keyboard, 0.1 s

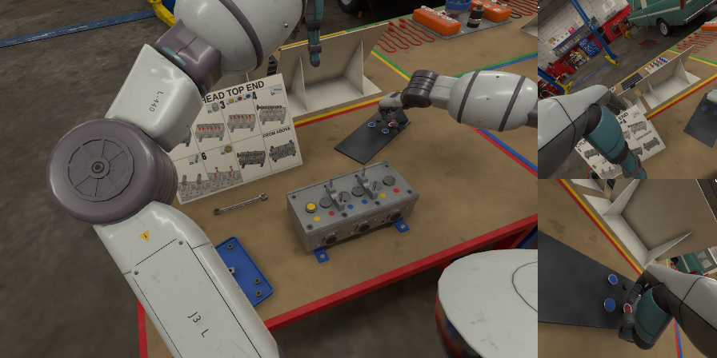R 383 735 906, 26 96 10, -38 0 93, 8, tips 24 37 134, 26 76 135, 9 55 92. L 44 314 687, 0 100 0, 33 0 -95, 119, tips 22 14 152, 30 -130 154, 6 -130 154. Base. Camera 752, -7 73 68, 100 9 0

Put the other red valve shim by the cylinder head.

R> x3 thumb 0 2 0 index 0 -2 0
